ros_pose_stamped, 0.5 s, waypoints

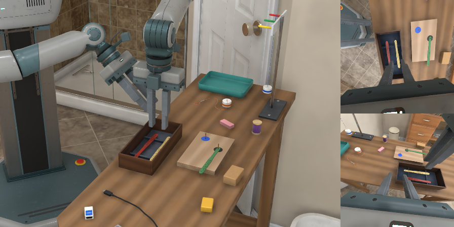R 606 267 90, 51 50 -71, 70 -71 0, 39. L 742 239 103, 0 0 -100, 70 71 0, 26. Camera 1903 -249 830, -80 36 -48, 40 92 2
right_pose: {position: {x: 0.6062, y: 0.2673, z: 0.0903}, orientation: {x: -0.855, y: -0.350, z: -0.355, w: 0.145}}
right_gripper: {position: 0.0391}
left_pose: {position: {x: 0.7423, y: 0.2393, z: 0.1029}, orientation: {x: -0.380, y: -0.925, z: 0.001, w: 0.001}}
left_gripper: {position: 0.0260}

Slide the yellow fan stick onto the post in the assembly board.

right_pose: {position: {x: 0.6319, y: 0.2922, z: 0.0524}, orientation: {x: -0.857, y: -0.346, z: -0.355, w: 0.143}}
right_gripper: {position: 0.0351}
left_pose: {position: {x: 0.7431, y: 0.2397, z: 0.0775}, orientation: {x: -0.384, y: -0.923, z: 0.001, w: 0.001}}
left_gripper: {position: 0.0179}
